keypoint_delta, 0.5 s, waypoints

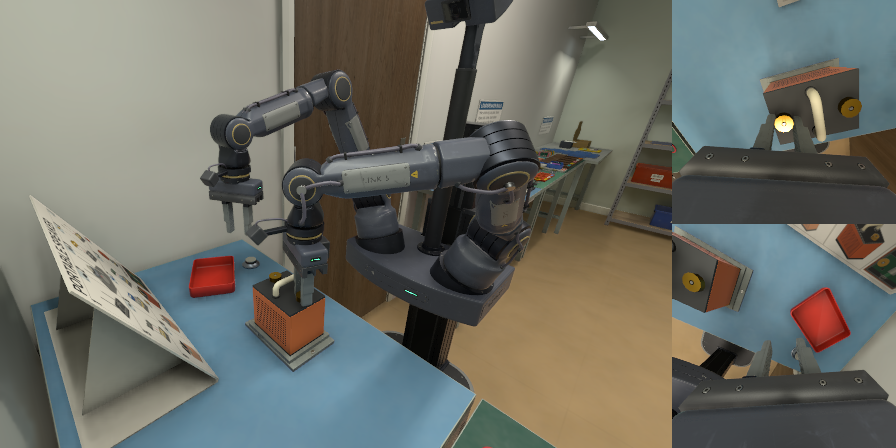R -214 321 684, 0 100 0, -98 0 20, 35. L -43 369 503, 0 100 0, -43 0 90, 25. Base. Camera 499, 2 40 92, 100 -6 0

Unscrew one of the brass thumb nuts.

R500500500 L499501500484499460519499539 B500500500
